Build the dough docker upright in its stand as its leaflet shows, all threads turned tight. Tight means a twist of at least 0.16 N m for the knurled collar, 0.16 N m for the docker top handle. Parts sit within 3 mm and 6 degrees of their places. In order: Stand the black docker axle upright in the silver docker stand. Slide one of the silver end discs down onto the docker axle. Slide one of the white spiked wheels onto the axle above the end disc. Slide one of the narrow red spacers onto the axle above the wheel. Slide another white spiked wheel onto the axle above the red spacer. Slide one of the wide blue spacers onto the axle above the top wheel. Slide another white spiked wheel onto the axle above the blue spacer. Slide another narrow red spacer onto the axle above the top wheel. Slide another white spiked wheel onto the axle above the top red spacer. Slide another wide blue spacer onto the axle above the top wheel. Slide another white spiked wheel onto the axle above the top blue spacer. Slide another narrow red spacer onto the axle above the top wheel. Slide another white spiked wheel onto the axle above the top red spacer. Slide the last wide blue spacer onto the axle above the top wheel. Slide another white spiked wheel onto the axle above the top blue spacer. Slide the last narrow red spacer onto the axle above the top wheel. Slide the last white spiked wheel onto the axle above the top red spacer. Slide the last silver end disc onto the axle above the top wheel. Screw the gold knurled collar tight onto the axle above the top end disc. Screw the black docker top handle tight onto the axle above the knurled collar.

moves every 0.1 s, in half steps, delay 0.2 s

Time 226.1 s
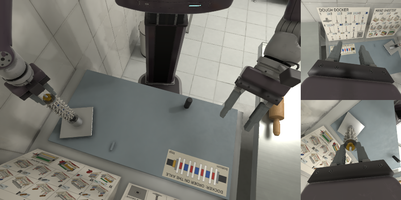C565 R417635316500600500544500590036e445531361 L557603285461569439417501555053e577512367

R502498501500394500500
R502498501500392500500
R502498501500402500500
R502498504500440500500
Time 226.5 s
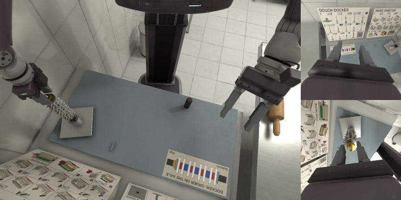C565 R417635316500600500464500593036e445531361 L557603285461569439417501555053e577512367

R502498504500480500500
hold
R502498501499500502482
hold
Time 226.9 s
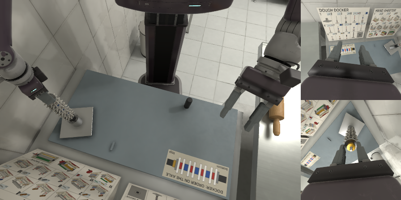C565 R417635317500600500432500573036e445531361 L557603285461569439417501555053e577512367

hold
hold
hold
R502496501500500500504
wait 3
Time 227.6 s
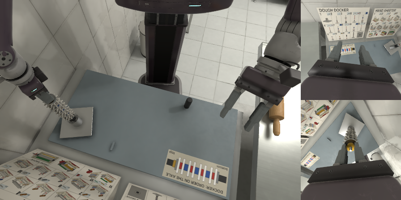C565 R417635316500600500432500573025e445531361 L557603285461569439417501555053e577512367

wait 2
R503498503498546499500
R503498503498594499500
R500498503500606500500
R502498501500606500500
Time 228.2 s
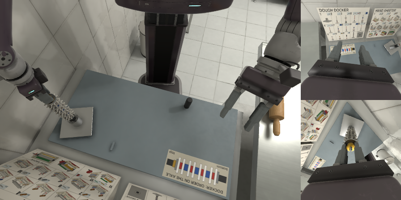C565 R417635317500600499462501592025e445531361 L557603285461569439417501555053e577512367

R503498503500606500500
R503498503500606500500
R500498503501608498500
R500498503500608497500
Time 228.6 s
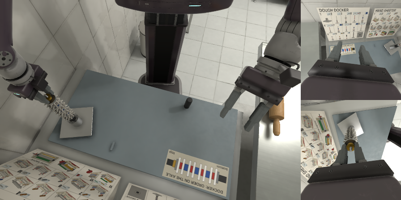C565 R417635316500600499542501591025e445531361 L557603285461569439417501555053e577512367

R503498503500608500500
R503498503500606500500
R503498503501608498500
R503498503500608497500
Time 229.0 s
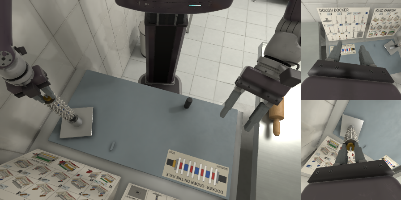C565 R417635316500600499595501530025e445530361 L557603285461569439417501555053e577512367

R503498503498608499500
R503498503500608500500
R503498503500606500500
R503498503498606499500
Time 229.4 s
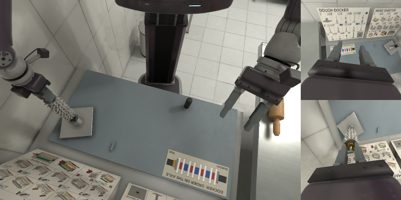C565 R417635316500600500586500450025e445530360 L557603285461569439417502555053e577512367

R503498503498608499500
R502498501498608499500
R502498501500608500500e500508503 Le500498497
R503498503500608500500
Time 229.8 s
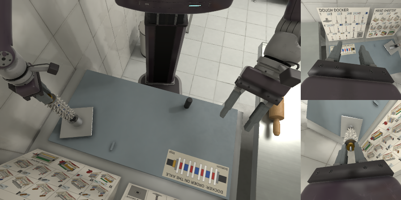C565 R417635317500600499511499401025e444530360 L557603285461569439417502555053e577512367

R503498503498606499500
R503498503498606499500
R503498503500608500500
R503498503501610498500
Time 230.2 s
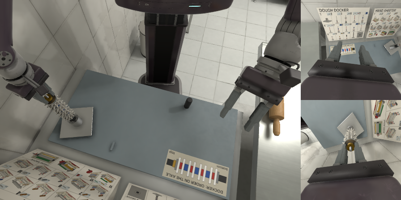C565 R417635316500600499443499418025e445531361 L557603285461569439417502555053e577512366

R502498501501608498500
R502498501500606500500
R502498501500604500500
R500498503500594500500
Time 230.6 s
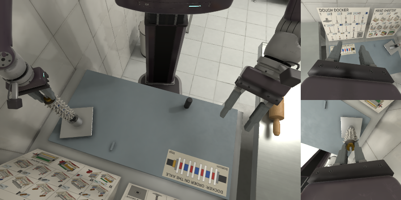C565 R417635316500600500401500488024e445531360 L557603285461569439417501555053e577512366

R500498503500558500500
hold
hold
R503496503499500502500
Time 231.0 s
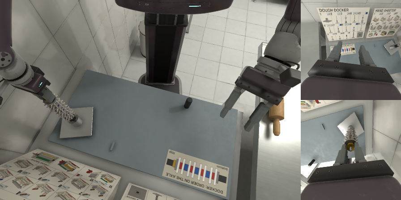C565 R417635317500600500406501533025e444531360 L557603285461569439417501555053e577512366

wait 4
R502496501500500500500
hold
R502496501
hold
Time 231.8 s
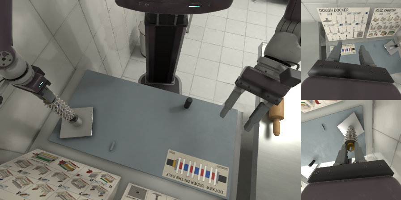C565 R417635317500600500406500533024e445531361 L557603285461569439417502555053e577512366

hold
R502496501500500500512
hold
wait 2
R502498504500476500500
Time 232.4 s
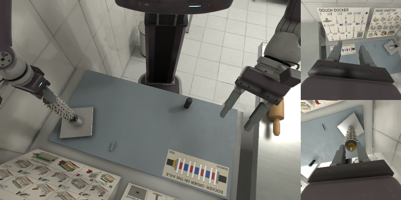C565 R417635316500600500406500533036e445531360 L557603285461569439417501555053e577512366

R500498503500434500500
R502498501500406500500
R503498503500398500500
R503498503500396500500
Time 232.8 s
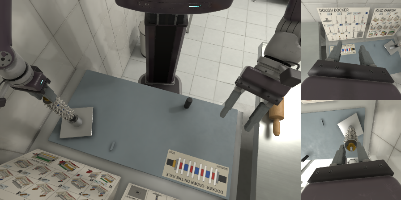C565 R417635316500600500400500500036e444531360 L557603285461569439417501555053e577512366

R502498501500396500500
R500498503498396499500
R500498503498396499500
R500498503499396502500
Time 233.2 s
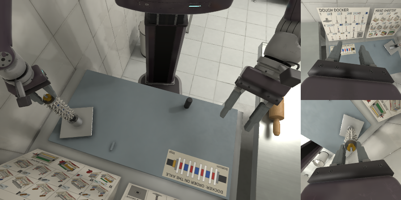C565 R417635316500600500430500428036e444531360 L557603285461569439417501555053e577512366

R503498503499398502500
R503496503500396500500
R502496501500398500500
R500498503500396500500
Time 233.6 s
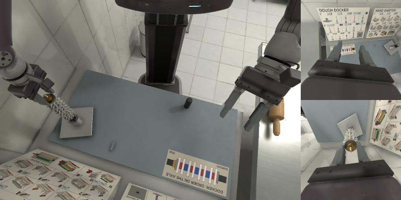C565 R417635316500600499503499400036e444530360 L557603285461569439417501555053e577512366

R500498503502396501500
R502498501500398500500
R502498501500398500500
R502498504499420502500
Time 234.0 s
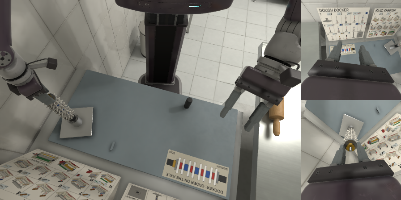C565 R417635316500600500574500433036e444530360 L557603285461569439417501555053e577512366

R503498503499462502500
hold
hold
R500498503500502500481
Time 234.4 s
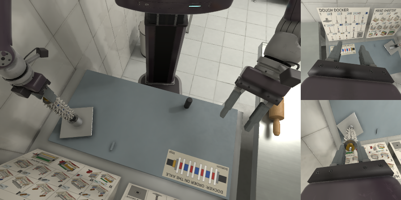C565 R417635316500600499596500473036e444530360 L557603285461569439417501555053e577512366

hold
R502498501500500500500
hold
hold
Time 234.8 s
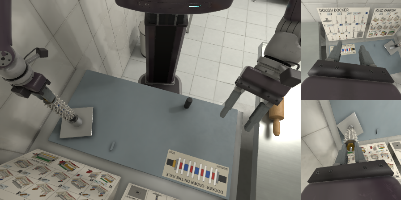C565 R417635316500600499596500472024e444530360 L557603285461569439417501555053e577512366

hold
hold
hold
R502500504
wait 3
R502500501500546500500
